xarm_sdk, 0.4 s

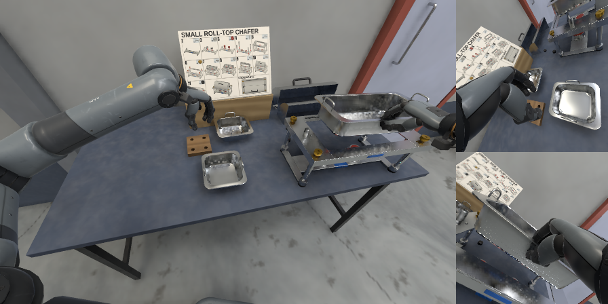R 645 -434 259, 49 16 -86, 82 25 52, 0, tips 17 41 123, 24 56 124, 6 55 124, -13 56 121. L 590 150 259, 0 2 -100, -86 51 1, 39, tips 17 -19 123, 26 -75 125, 6 -75 124, -13 -40 66. Base. Camera 132 9 603, 69 8 -71, 12 -99 0
right.set_servo_cartesian([644.6, -434.5, 258.9, 148.8, -0.4, 107.6])
right.set_gripper_position(0)
right.move_thumb(17.1, 40.8, 123.1)
right.move_index(24.3, 56.0, 123.9)
right.move_middle(5.6, 54.7, 124.4)
right.move_ring(-13.4, 56.0, 120.9)
left.set_servo_cartesian([590.4, 149.9, 258.5, 179.5, 0.9, -120.6])
left.set_gripper_position(346)
left.move_thumb(16.9, -19.3, 123.0)
left.move_index(26.1, -74.6, 124.6)
left.move_middle(5.6, -75.2, 124.1)
left.move_ring(-13.1, -40.3, 66.3)
base.move(0.0, 0.0, 0.0)

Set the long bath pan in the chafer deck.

right.set_servo_cartesian([638.2, -423.9, 241.4, 148.0, 1.0, 109.7])
right.set_gripper_position(3)
right.move_thumb(19.7, 63.1, 113.9)
right.move_index(23.4, 39.5, 116.3)
right.move_middle(5.6, 43.7, 117.8)
right.move_ring(-13.4, 53.2, 119.8)
left.set_servo_cartesian([589.7, 150.3, 258.8, 179.6, 0.9, -120.6])
left.set_gripper_position(347)
left.move_thumb(16.8, -19.1, 123.0)
left.move_index(25.7, -74.7, 124.5)
left.move_ring(-13.3, -40.2, 66.4)
base.move(-0.1, 0.0, 0.0)
